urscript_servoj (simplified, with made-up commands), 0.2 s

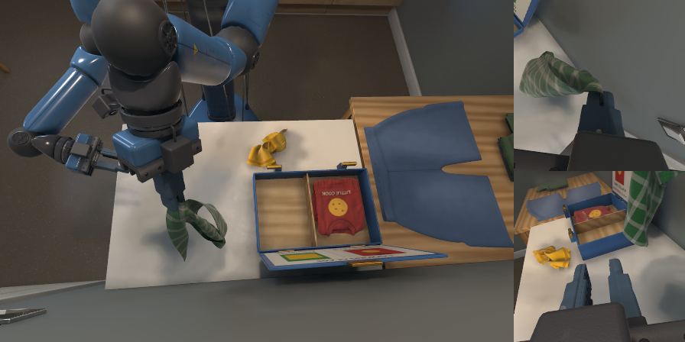R joints 30 13 76 75 -108 -95, 498 -221 273, 20 95 -24, 98 -20 0, 22. L joints -28 48 95 -17 -111 64, 662 -29 550, 57 0 -82, 59 -69 42, 2. Torso joints 832. Base. Camera 751 64 947, -31 9 -95, 6 100 7
right: servoj([0.5260, 0.2214, 1.3328, 1.3085, -1.8792, -1.6646])
right: rq_move(196)
left: servoj([-0.4946, 0.8429, 1.6542, -0.2941, -1.9303, 1.1196])
left: rq_move(250)
set_torso([0.832])
set_base([0.000, 0.000, 0.0000])

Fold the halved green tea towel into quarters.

left: servoj([-0.4882, 0.8521, 1.6293, -0.2773, -1.9237, 0.9916])
left: rq_move(255)
set_base([0.000, 0.000, -0.0002])
